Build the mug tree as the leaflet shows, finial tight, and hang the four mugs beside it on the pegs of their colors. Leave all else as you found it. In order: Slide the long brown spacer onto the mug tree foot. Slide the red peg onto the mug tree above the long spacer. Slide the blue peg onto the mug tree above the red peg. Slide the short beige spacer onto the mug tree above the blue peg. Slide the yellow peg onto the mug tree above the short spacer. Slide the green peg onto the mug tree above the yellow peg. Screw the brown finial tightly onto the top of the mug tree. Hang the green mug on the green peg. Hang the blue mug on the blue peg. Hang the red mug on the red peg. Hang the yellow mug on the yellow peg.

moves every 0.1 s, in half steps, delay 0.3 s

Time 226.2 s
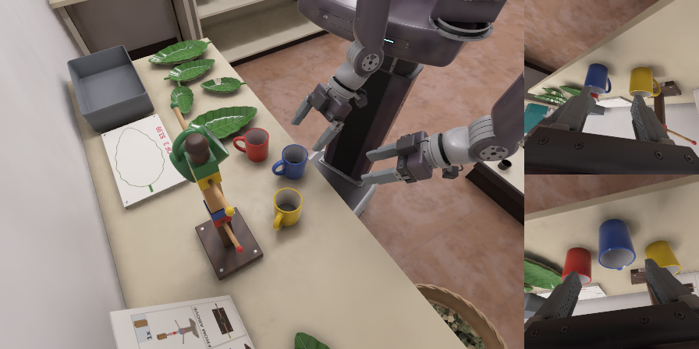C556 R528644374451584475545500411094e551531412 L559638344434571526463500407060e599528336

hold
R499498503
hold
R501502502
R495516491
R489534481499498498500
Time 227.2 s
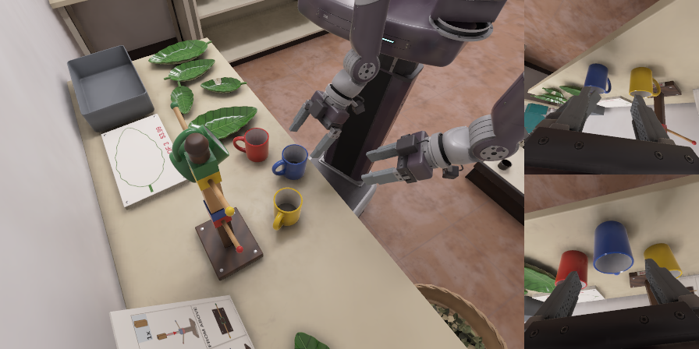C556 R526649371452584475546500411094e550534410 L560638344434571526463499407060e599528336

R488522495e489532513 Le499500498
R493512500
R496504500
hold
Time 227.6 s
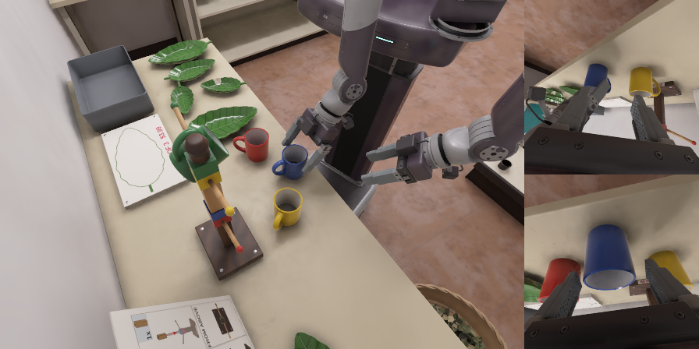C556 R521658367452584475547500412094e547544406 L559638344434571526463500407060e599528336

hold
hold
R501498502500500500460
R500498504500500500460
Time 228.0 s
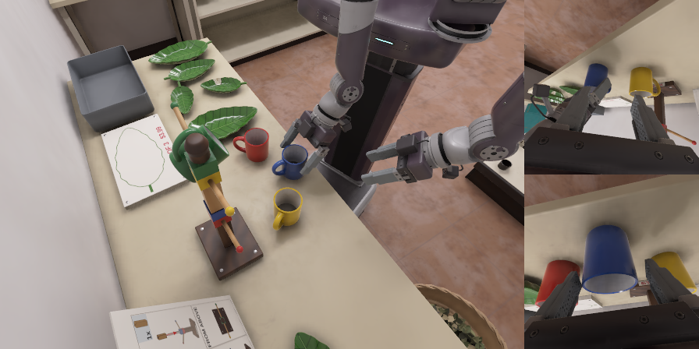C556 R520660367452584474547500412094e546547408 L559638344434571526463500407060e599528336

R500498504500500500460
R499500503500500500490
R499500503500500500490
R499500503500500500490
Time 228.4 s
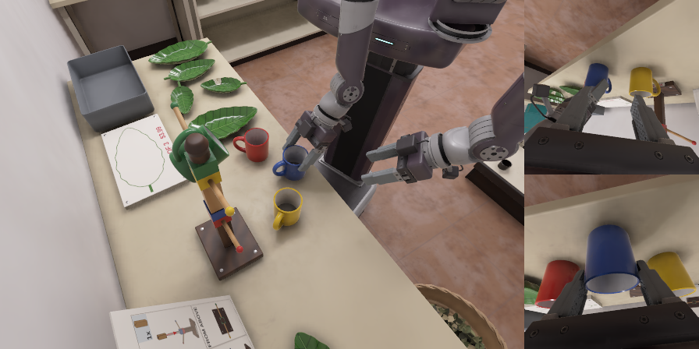C556 R521659367452584474547500412071e546547408 L559638344434571526463500407060e599528336

hold
R499498503500500500500
hold
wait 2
R499486503
